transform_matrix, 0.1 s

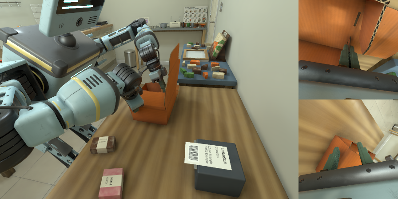R 452 -106 85, -18 57 -80, -67 53 52, 45. L 557 115 45, 39 -2 -92, 4 100 0, 2. Base. Camera 660 -635 438, -21 83 -51, 97 22 -5
right matrix: -0.722 -0.668 -0.180 0.452 -0.631 0.529 0.567 -0.106 -0.284 0.522 -0.804 0.085; gripper: 0.045
left matrix: -0.918 0.042 0.394 0.557 0.038 0.999 -0.019 0.115 -0.395 -0.003 -0.919 0.045; gripper: 0.002
base: 0.000 0.000 0.000

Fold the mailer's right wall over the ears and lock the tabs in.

right matrix: -0.616 -0.785 -0.066 0.444 -0.728 0.534 0.430 -0.106 -0.303 0.313 -0.900 0.078
left matrix: -0.919 0.041 0.391 0.558 0.036 0.999 -0.019 0.116 -0.392 -0.004 -0.920 0.038; gripper: 0.000
